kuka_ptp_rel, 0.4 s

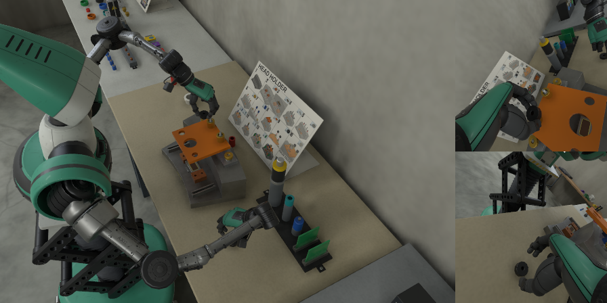R joints 55 46 -45 76 96 -106 -106, 461 -275 57, -1 0 -100, -64 77 1, 52, tips 15 13 124, 24 80 125, 6 80 125, -10 40 66, -22 39 60. L joints 117 58 -96 123 81 -64 42, 470 111 266, -1 -1 -100, -89 45 0, 25, tips 16 -26 124, 24 -66 125, 6 -67 125, -10 -43 56, -22 -42 51. Torso joints 242. Base. Camera 277 -881 1168, 18 65 -74, 96 -28 -1

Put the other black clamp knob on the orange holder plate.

R: PTP_REL {A1 0.04, A2 0.06, A3 0.05, A4 0.14, A5 0.05, A6 -0.05, A7 0.11}
R: GRIP(51.9)
L: PTP_REL {A1 1.62, A2 -3.10, A3 -3.25, A4 -1.76, A5 -7.16, A6 -6.63, A7 18.45}
L: GRIP(10.0)
